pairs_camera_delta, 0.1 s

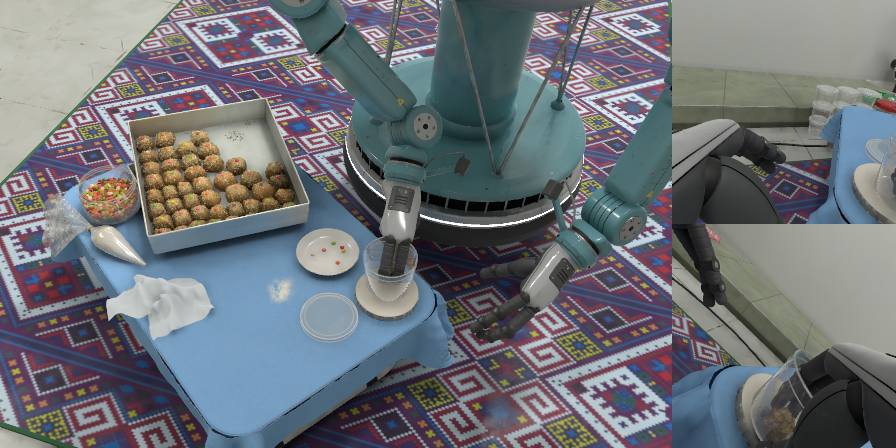R 94 71 1080, -7 83 56, -26 53 -81, 31, tips 15 23 125, 21 68 125, 4 70 125. L 223 114 1028, -74 32 59, 24 -70 68, 95, tips 15 8 124, 21 -102 125, 4 -102 126. Camera 851, 2 -70 -72

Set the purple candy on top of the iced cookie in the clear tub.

R: position x=-1 y=-2 z=-3 grip=-15 thumb thumb_x=+1 thumb_y=+4 thumb_z=-1 index index_x=+0 index_y=-2 index_z=+0 middle middle_x=+0 middle_y=-2 middle_z=-1 | L: position x=+0 y=+0 z=+0 grip=-1 thumb thumb_x=+0 thumb_y=+0 thumb_z=+1 index index_x=+0 index_y=+0 index_z=+0 middle middle_x=+0 middle_y=+1 middle_z=+0
